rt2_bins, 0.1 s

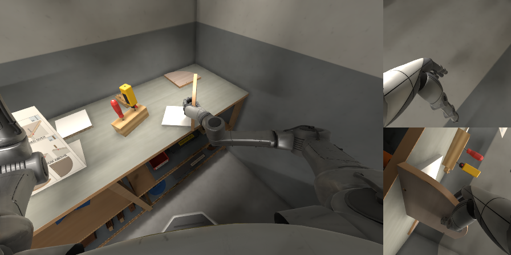R 670 -90 124, 95 -25 -17, 26 97 1, 12, tips 17 38 133, 26 66 135, 6 66 134, -11 67 130. L 643 498 471, 69 32 -65, -68 -2 -73, 104, tips 9 10 133, 25 -112 135, 7 -113 135, -11 -113 131. Base. Head -7 50. Camera 131 -8 585, 63 -8 -77, -12 -99 0

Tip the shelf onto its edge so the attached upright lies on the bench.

0 128 128 128 128 128 128 255 126 109 138 131 135 131 128 132 130 128 129 129 128 128 128 128 128 128 0 128 128 128 128 128 128 128 128 128 128 128 128 128 128 128 128 128
